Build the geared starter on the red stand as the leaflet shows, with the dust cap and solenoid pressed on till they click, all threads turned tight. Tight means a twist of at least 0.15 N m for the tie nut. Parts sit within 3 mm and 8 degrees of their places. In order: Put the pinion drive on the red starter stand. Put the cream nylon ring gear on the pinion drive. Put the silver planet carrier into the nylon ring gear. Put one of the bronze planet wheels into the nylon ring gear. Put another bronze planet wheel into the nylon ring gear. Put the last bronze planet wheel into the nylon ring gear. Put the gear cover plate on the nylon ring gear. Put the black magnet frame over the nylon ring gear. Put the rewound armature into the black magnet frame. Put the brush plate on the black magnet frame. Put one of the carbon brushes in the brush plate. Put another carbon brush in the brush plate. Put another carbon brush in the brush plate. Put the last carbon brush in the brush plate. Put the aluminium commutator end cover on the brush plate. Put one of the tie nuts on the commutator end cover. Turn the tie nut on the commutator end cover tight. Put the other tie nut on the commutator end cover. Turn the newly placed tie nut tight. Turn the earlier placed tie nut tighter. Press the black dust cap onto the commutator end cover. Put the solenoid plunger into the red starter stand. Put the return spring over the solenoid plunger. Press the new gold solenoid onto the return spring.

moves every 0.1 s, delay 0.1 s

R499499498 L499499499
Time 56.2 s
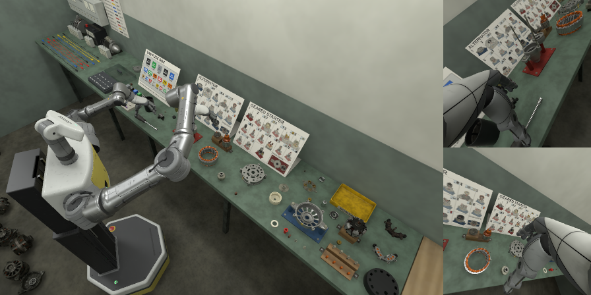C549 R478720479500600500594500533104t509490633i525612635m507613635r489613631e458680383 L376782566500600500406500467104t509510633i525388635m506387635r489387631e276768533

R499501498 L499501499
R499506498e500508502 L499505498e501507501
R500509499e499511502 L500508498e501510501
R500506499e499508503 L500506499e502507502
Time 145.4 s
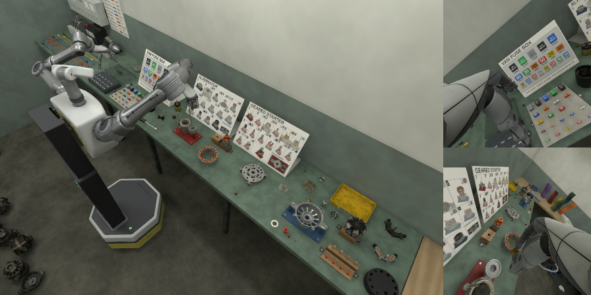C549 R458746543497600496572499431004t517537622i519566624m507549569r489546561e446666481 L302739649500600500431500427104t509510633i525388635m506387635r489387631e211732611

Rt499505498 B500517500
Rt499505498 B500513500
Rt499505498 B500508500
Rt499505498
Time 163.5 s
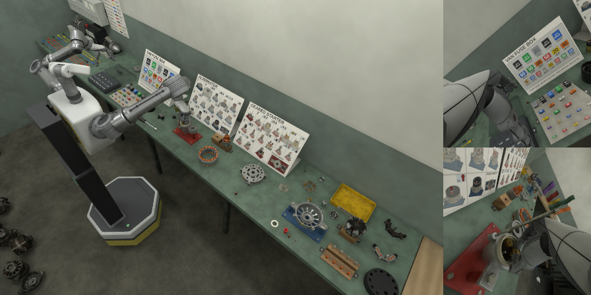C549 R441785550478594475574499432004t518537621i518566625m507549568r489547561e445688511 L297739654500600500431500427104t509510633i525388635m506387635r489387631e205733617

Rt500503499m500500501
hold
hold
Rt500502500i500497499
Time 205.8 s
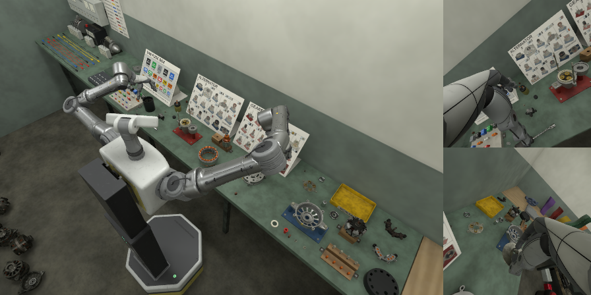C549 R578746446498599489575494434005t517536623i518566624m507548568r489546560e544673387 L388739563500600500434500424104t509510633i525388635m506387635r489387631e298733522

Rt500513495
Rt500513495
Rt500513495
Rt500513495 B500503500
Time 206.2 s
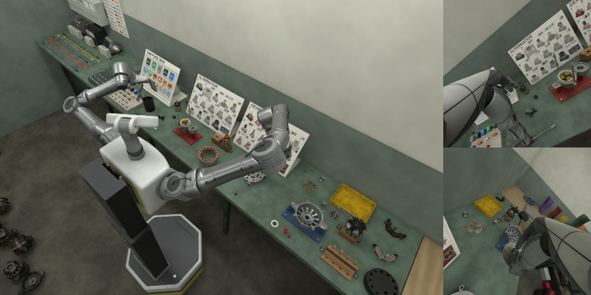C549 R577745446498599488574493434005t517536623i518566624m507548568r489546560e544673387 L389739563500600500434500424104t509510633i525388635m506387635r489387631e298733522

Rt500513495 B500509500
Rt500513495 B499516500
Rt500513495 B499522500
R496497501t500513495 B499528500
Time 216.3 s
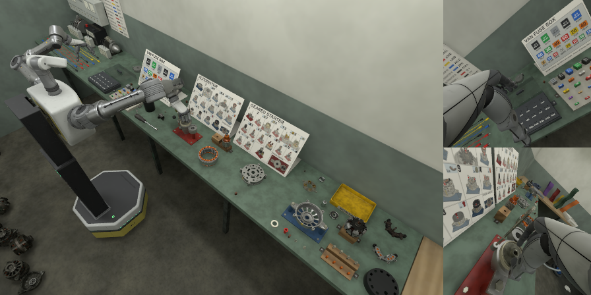C549 R444784553502600493573494432017t516528622i517574624m507547580r489543571e418688502 L257739670500600500434500425104t509510633i525388635m506387635r489387631e166733630

Ri501495500
Rt501506500i501495500
Rt501506500i500495500
Rt501505500i500495500
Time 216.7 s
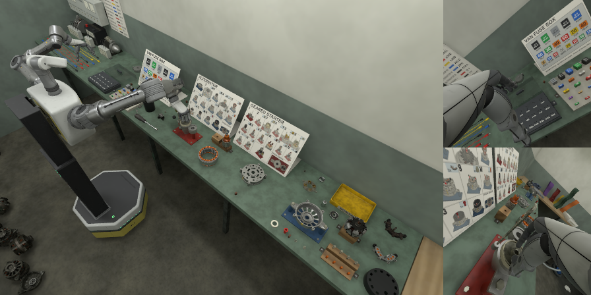C549 R444784553502600493573494432006t517535623i518568624m507547580r489543571e418688502 L257739670500600500434500425104t509510633i525388635m506387635r489387631e166733630

Ri499500500
Rt501505498i501496498m500500499r500500499
Rt500506497i501494497m500500497r500500497
R500499498m500500496
Rr500500497
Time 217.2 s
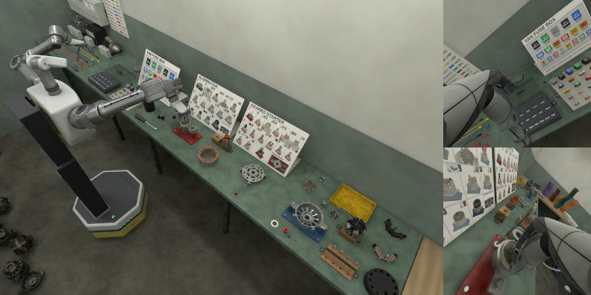C549 R444784553502600493573494432004t517537623i518567624m507547578r489544569e418688502 L257739670500600500434500425104t509510633i525388635m506387635r489387631e166733630

R500498499t500507498i501493498m500500497r500501498
R500498499t500508498r500501498
R500498499t501508498i502492497m500500497r500501498
R500498498t501509497i502491496r500501497
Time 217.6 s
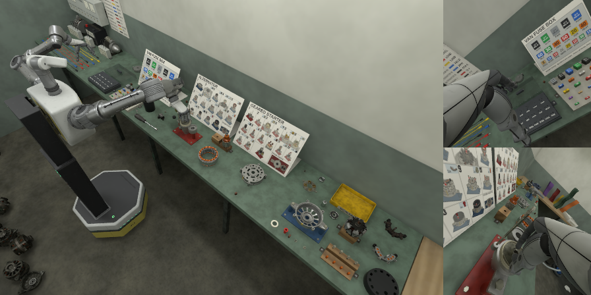C549 R444783553502600493573494432004t517537623i518567624m507547575r489544566e418688502 L257739670500600500434500425104t509510633i525388635m506387635r489387631e166733630

R500498498t501510496i502490495m500500497
R500498499t501511496i501489495r500500498
R500498499t500507498m500501498r500500498
Rt500506498i500496499m500501498r500501498
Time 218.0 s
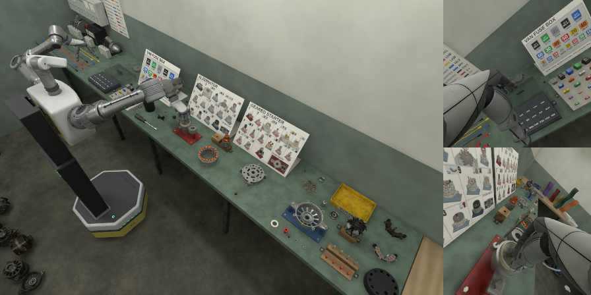C549 R444783553502600493573494432000t519545620i520558620m507547571r489545563e418687502 L257739670500600500434500425104t509510633i525388635m506387635r489387631e166733630

Rt499497502i499503503m500500509r500498508
Rt500500502i500500503r500498509
Rt500501502
Rt499495501i499502501
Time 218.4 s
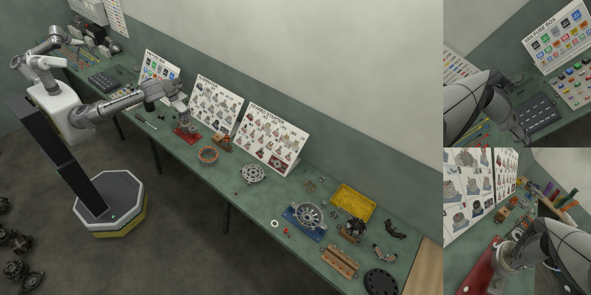C549 R444783553502600493573494432000t519544622i519560623m507547579r489543570e418687502 L257739670500600500434500425104t509510633i525388635m506387635r489387631e166733630

Rt499491500i499506500
Rt498488500i499509500
Ri499508500
Rt499495500
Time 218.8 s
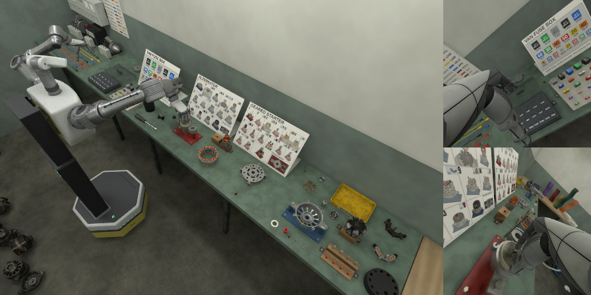C549 R444783553502600493573494432008t517534623i518568624m507548580r489544571e418687502 L257739670500600500434500425104t509510633i525388635m506387635r489387631e166733630

hold
hold
hold
R500487499
R500474499
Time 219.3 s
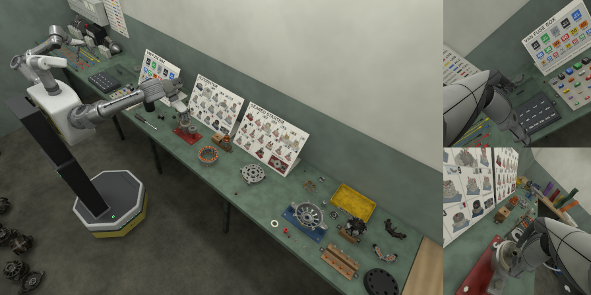C549 R444783553502600493573494432011t517532622i518570624m507548580r489544571e418687502 L257739670500600500434500425104t509510633i525388635m506387635r489387631e166733630

R499464499
R499458498
R500457499
R500460499
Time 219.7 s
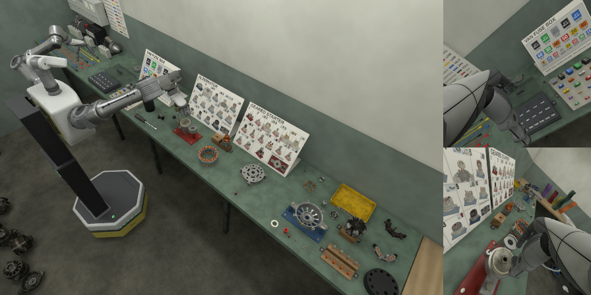C549 R444768553502600493573494432011t517531622i518570624m507548580r489544571e415681497 L257739670500600500434500425104t509510633i525388635m506387635r489387631e166733630

R500467499
R500476499e494489499
R500487499
hold
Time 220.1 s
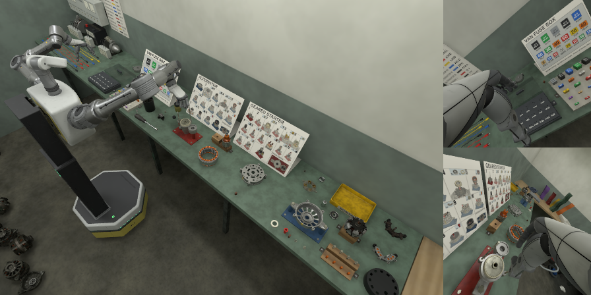C549 R444754553502600493573494432011t517531622i518570624m507548580r489544571e413676493 L257739670500600500434500425104t509510633i525388635m506387635r489387631e166733630

hold
hold
hold
R500499498
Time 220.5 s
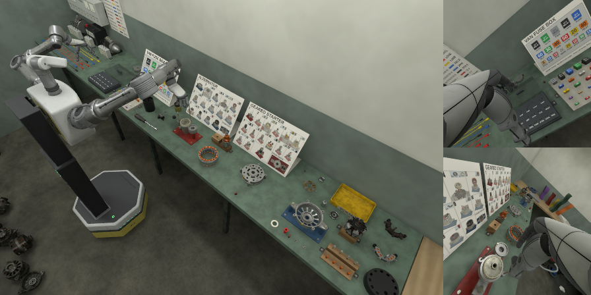C549 R444753553502600493573494432011t517531622i518570624m507548580r489544571e412675493 L257739670500600500434500425104t509510633i525388635m506387635r489387631e166733630

Rt499497503i500505504m499499505
Rt497486510i498519511m498504523
Rt494471512i504532512m498528546
Rt494466507i507531506m499553547
Rt496473500i504519500m501553528
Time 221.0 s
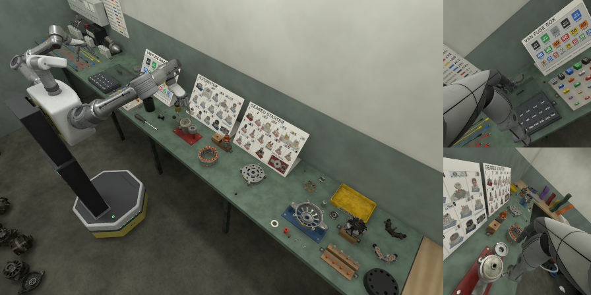C549 R444753553502600493573494432054t512510635i519598637m505562619r489544571e412675493 L257739670500600500434500425104t509510633i525388635m506387635r489387631e166733630

Ri504509498m502538507
Rm502518500
hold
R499497499
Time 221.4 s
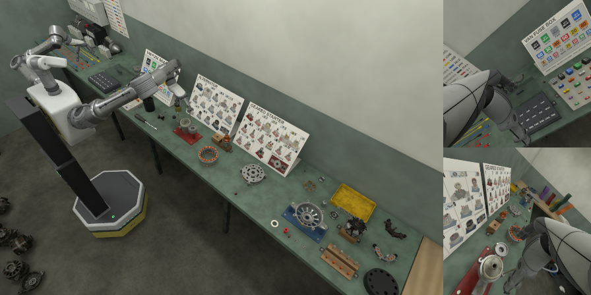C549 R444753553502600493573494432104t509490633i525610636m507611635r489544571e412675493 L257739670500600500434500425104t509510633i525388635m506387635r489387631e166733630

R498486501500499500500
R495475503500496500500t501504501i501500500m500498500
R486477509501490500500t501507501i501497500m500495500
R478486516501485500500i500497500
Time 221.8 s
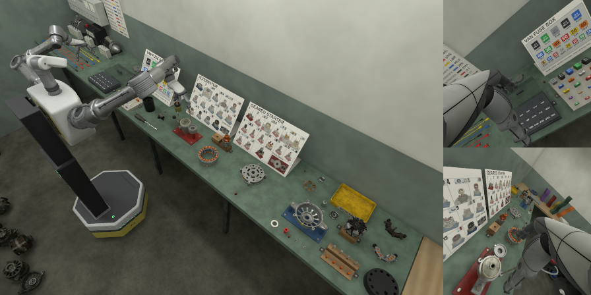C549 R441745555502600494578494438099t509494634i526608636m507610635r489544571e410672492 L257739670500600500434500425104t509510633i525388635m506387635r489387631e166733630

R475496519500483500500i500499499m500495500
R475503520500482501500i500503498
R475506520501481501500
R475506519501481501500i500509498e497496509
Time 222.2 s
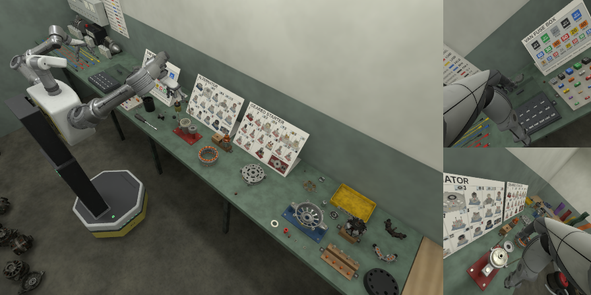C549 R431745563503600494591495458091t510497634i525603638m507606635r489544571e409670494 L257739670500600500434500425104t509510633i525388635m506387635r489387631e166733630

R475506519501482501500t500505500i500506498m500497500r500500499
R474506519501482501500t500500499i501507498m499500500r500500501
R474507519501482501500t500499500i501501499m500501500r500500501
R475506520501482501500
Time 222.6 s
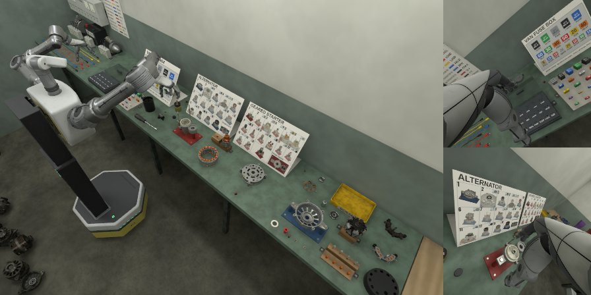C549 R420748573504600496599495485091t510499634i525607636m507604635r489543571e408669498 L257739670500600500434500425104t509510633i525388635m506387635r489387631e166733630

R476506519501482501500t500499500i500501499
R475506519501482501500i500503498r500500499
R475506519501482501500i500504498e498499511
R475506519501481501500t500501500i500507498m500499500e497499512
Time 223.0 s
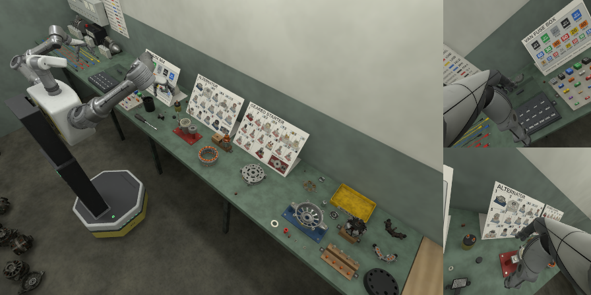C549 R409751582504600497599496513091t510497634i525603637m507605635r489544571e408669503 L257739670500600500434500425104t509510633i525388635m506387635r489387631e166733630

R475506519501481501500t500508501i500505499m500496500r500500499e499501512
R476507519501482502500t500499500i501507498m499500500r500500501e500503513
R476507520501482502500t500498500i501502499m500501500r500500501e500504513
R475506520501482501500i500499499e499504514
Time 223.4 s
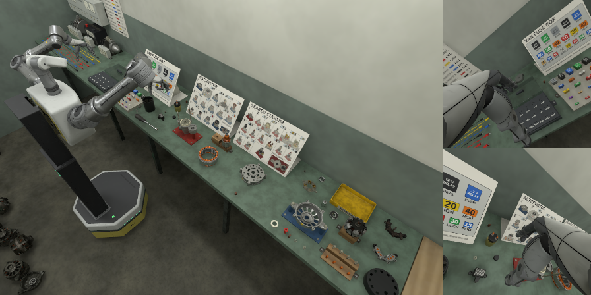C549 R398754592503600499592498540091t510500634i526609636m507604635r489543571e407669509 L257739670500600500434500425104t509510633i525388635m506387635r489387631e166733630

R475506519501482501500i500496500e499504514
R475506519501481501500t500505500i500500501m500497500r500500499
R476506519501481501500t500499500i500499500m500501500
R476507520501482502500t500498500m500501500
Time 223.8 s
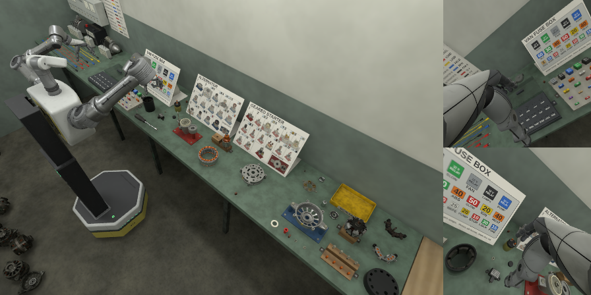C549 R387757601503600499577498564089t510500634i526607636m507603635r489544571e406670515 L257739670500600500434500425104t509510633i525388635m506387635r489387631e166733630

R476509520501482502500
R476511519500482501500r500500501
R476517520500482501500e499512522
R476526519501482501500e499516525
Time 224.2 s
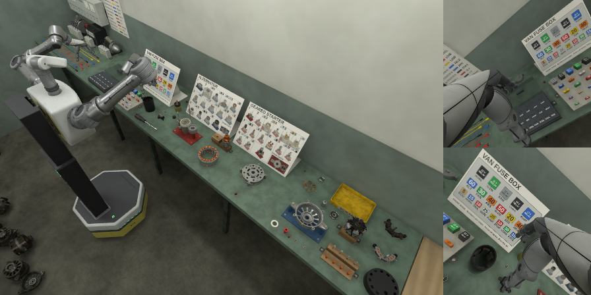C549 R376762611501600499556500583092t510497634i526605636m507605635r489543571e406674523 L257739670500600500434500425104t509510633i525388635m506387635r489387631e166733630

R481535515501486501500
R487541510501490501500
R494537505501494501500
R498529501
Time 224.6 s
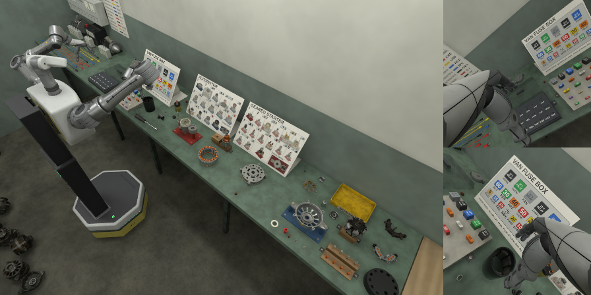C549 R368778617500600499538501592092t510497634i526605636m507605635r489544572e406682534 L257739670500600500434500425104t509510633i525388635m506387635r489387631e166733630

R500516498
R500505498
hold
hold
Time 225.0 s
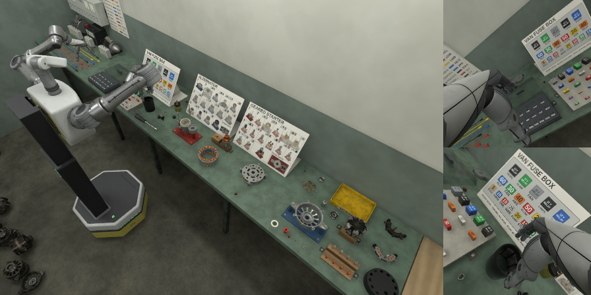C549 R368784618500600500538500593092t510497634i526605636m507605635r489544572e407688537 L257739670500600500434500425104t509510633i525388635m506387635r489387631e166733630

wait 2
R501499498
hold
R501499498
hold
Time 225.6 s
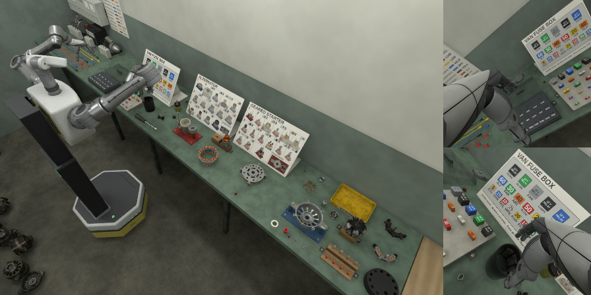C549 R368784618500600500538500593092t510497634i526605636m507605635r489544572e407688537 L257739670500600500434500425104t509510633i525388635m506387635r489387631e166733630

hold
hold
R500506499
R499513499
R499514499
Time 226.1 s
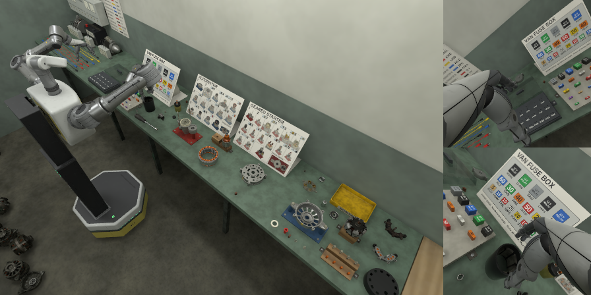C549 R368785618500600500538500593092t510497634i526605636m507605635r489544572e407689537 L257739670500600500434500425104t509510633i525388635m506387635r489387631e166733630

R500512499
R500512498
R500511498e499506506
R500506498
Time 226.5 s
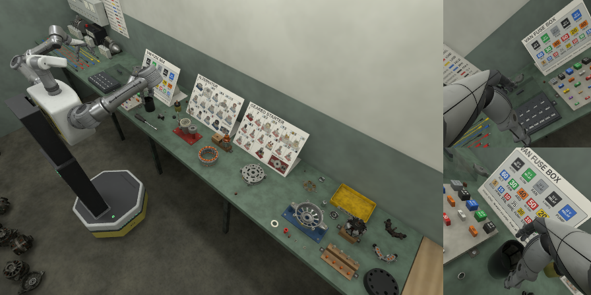C549 R368792618500600500538500593092t510497634i526605636m507605635r489544572e407693540 L257739670500600500434500425104t509510633i525388635m506387635r489387631e166733630

hold
R500500498
Ri500499500m500498500
Rt501504500i500496500m500495500
Rm500495500
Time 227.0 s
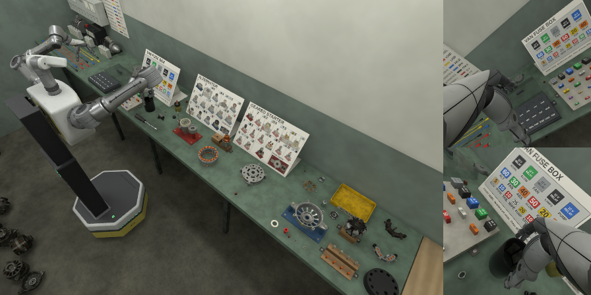C549 R368793618500600500538500593091t510497634i526604636m507604635r489544572e407693540 L257739670500600500434500425104t509510633i525388635m506387635r489387631e166733630

Ri500496500m500495500
Rt501503500i500496500m500495500
Rt501504500i500496500m500495500
Ri500496500m500495500
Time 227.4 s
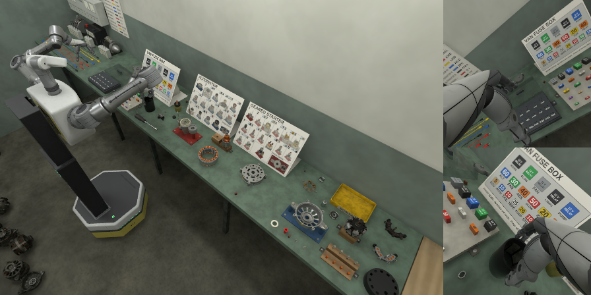C549 R368793618500600500538500593080t511502634i525599636m507597635r489544572e407693540 L257739670500600500434500425104t509510633i525388635m506387635r489387631e166733630

Rt501504500i500496500m500495500
Rt500499500i500496500m499500500
Ri500496500
Ri500496500
Rt500508500i500498500m501496500r500500499
Rt501523500i499491500m501489499r500500497
Rt502535496i499484499m500483497
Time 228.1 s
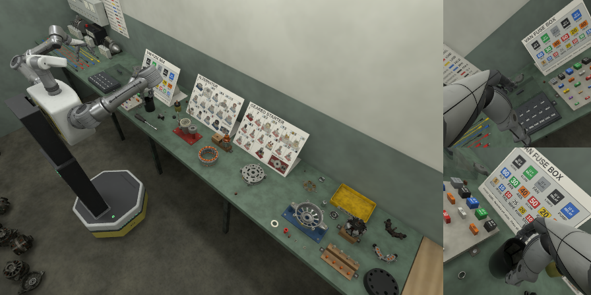C549 R368793618500600500538500593074t511504634i526593636m507594635r489544571e407693540 L257739670500600500434500425104t509510633i525388635m506387635r489387631e166733630

Rt502537495i499482498m500482496r500500497
Rt502537494i499481498m500481496r500500497
Rt502537494i498481498r500500497
Rt502537494r500500497
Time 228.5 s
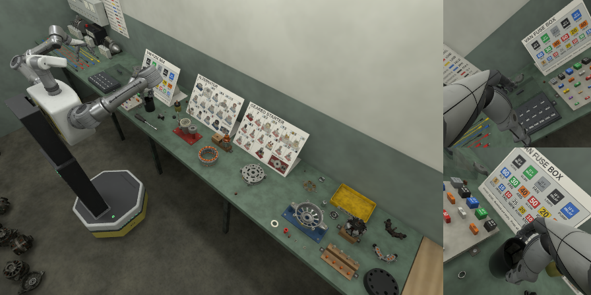C549 R368793618500600500538500592071t511506634i526592635m507593635r489544567e407693540 L257739670500600500434500425104t509510633i525388635m506387635r489387631e166733630

Rt502537494r500501497
Rt502537494r500501497
Rt502537495r500501497
Rt502537495r500501497
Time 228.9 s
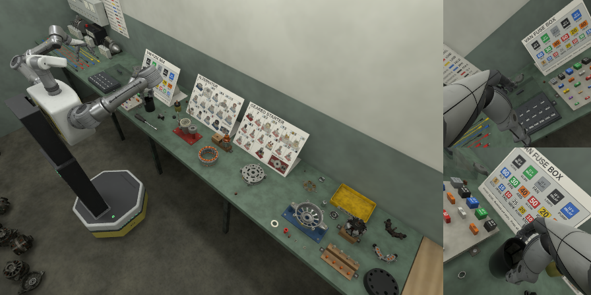C549 R368793618500600500538500592071t511506634i526592635m507593635r489545563e407693540 L257739670500600500434500425104t509510633i525388635m506387635r489387631e166733630

Rt502537495
R499498499t502538495r500501499
Rt502538495r500501499
Rt502538495
Rt502538495
Rt502538494
Rt502538494
R500491498t502538494
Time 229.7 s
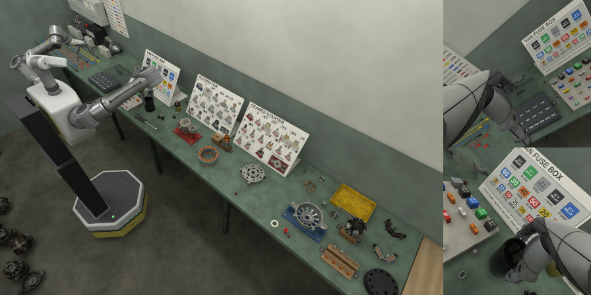C549 R368793618500600500538500593071t511506634i526592635m507593635r489546560e407693540 L257739670500600500434500425104t509510633i525388635m506387635r489387631e166733630

R500478498t502538494
R503462497500501500500t502538494
R506449493500504500500t502537494
R512447487501507500500t502537494
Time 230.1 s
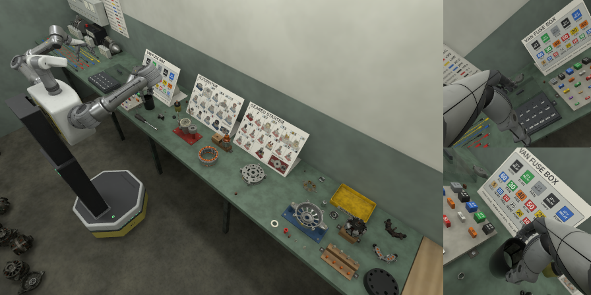C549 R369783617500600500539500592071t511506634i526592635m507593635r489546560e407685534 L257739671500600500434500425104t509510633i525388635m506387635r489387631e166733630

R520451482500510500500t502537494
R526459477500513500500t502537494e502478466
R531465474500515500500t503537495e502482466
R534469471499517500500t503537495e503486465
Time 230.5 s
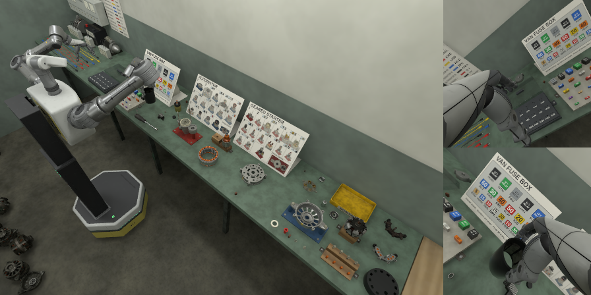C549 R376766610500600501551500586071t511506634i526592635m507593635r489546560e408677523 L257739670500600500434500425104t509510633i525388635m506387635r489387631e166733630

R535472469499518500500t503537494e502489466
R535473469500518499500t503537494e502491466
R536473469500518499500t503537494e501493467
R536473469499518500500t503537494e501496468
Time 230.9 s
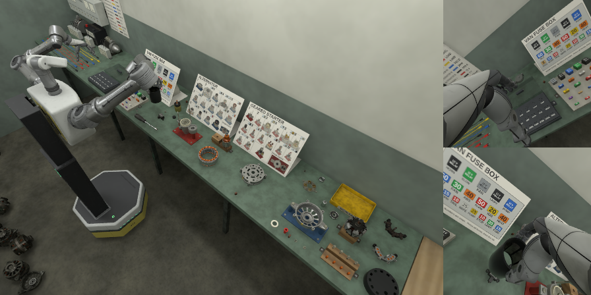C549 R391755598500600501572500569071t511506634i526592635m507593635r489546560e409672506 L257739670500600500434500425104t509510633i525388635m506387635r489387631e166733630

R536473469499518500500t503537494e500496469
R536473469500518500500t503537495m499481497e498496471
R536473469500518499500t503537495e497497472
R535473469499518499500t503537494e498499475
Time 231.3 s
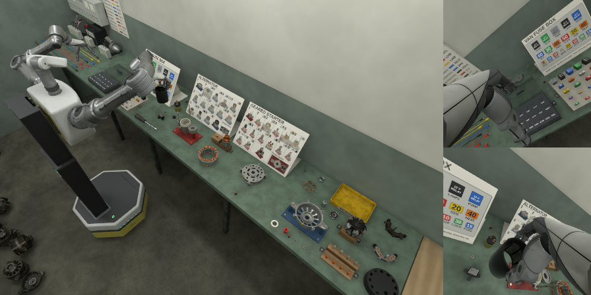C549 R407744585499600501588500548071t511506634i526592635m507593635r489546560e409670491 L257739670500600500434500425104t509510633i525388635m506387635r489387631e166733630

R536473469499519499500t503537494e498500478
R536473469499519500500t503537494m500481496e497500480
R536474469500518500500t503537495e497500482
R536473469500518499500t503537495e497500484
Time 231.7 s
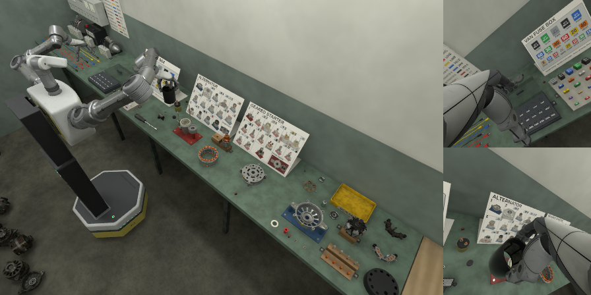C549 R424733570499600500598501518071t511506634i526592635m506593635r489546560e408670477 L257739670500600500434500425104t509510633i525388635m506387635r489387631e166733630

R535473469499518499500t503537494e497500488
R533479471499518499500t503537494e498501491
R531490473500517499500t503537494e500503493
R524504480499512499500t503537495e502504497
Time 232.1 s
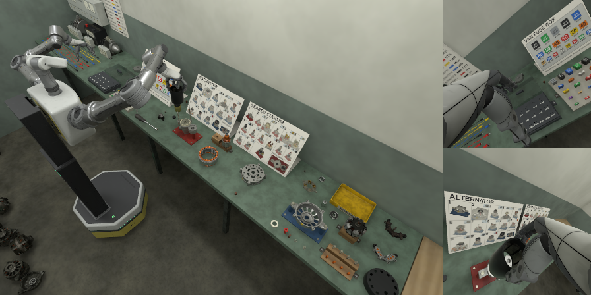C549 R438725558499600501600501495071t511506634i526592635m507593635r489546560e407671472 L257739670500600500434500425104t509510633i525388635m506387635r489387631e166733630

R513515489499506499500t503537495e504505501
R503515496t503537494e504504503
R499506498t503537494e502502503
Rt503537494e500499503
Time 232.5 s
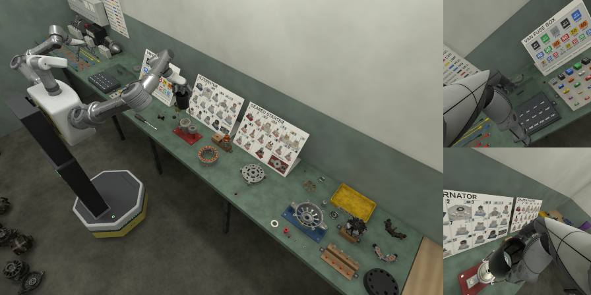C549 R445731553500600500599500484071t511506634i526592635m507593635r489546560e408674470 L257739670500600500434500425104t509510633i525388635m506387635r489387631e166733630

Rt503537495
Rt503537495
R499501499t503537494
R499510499t503537494
